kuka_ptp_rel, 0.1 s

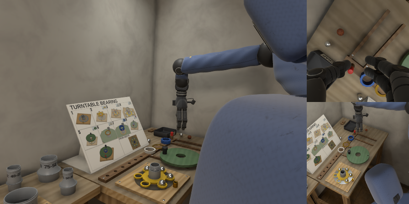R joints 123 22 -125 79 -76 30 -23, 907 -189 107, 4 -4 -100, -96 26 -5, 31, tips 0 -27 177, 15 26 178, -15 26 178. Torso joints 490. Base. Camera -158 345 417, 94 -32 -15, -32 -95 4

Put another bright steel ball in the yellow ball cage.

PTP_REL {A1 -0.61, A2 -1.64, A3 -2.57, A4 -4.96, A5 0.49, A6 2.15, A7 2.14}
GRIP(30.7)
